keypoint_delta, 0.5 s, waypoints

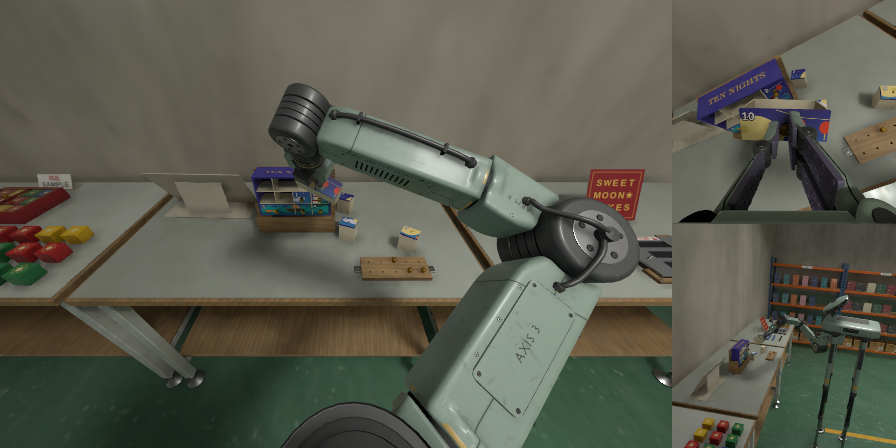R -46 258 497, 1 71 71, 90 30 -31, 11. Base. Head 11 39. Camera 559, 0 63 78, 100 0 0

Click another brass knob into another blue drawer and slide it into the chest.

R424623484511412551495400567 B500500500
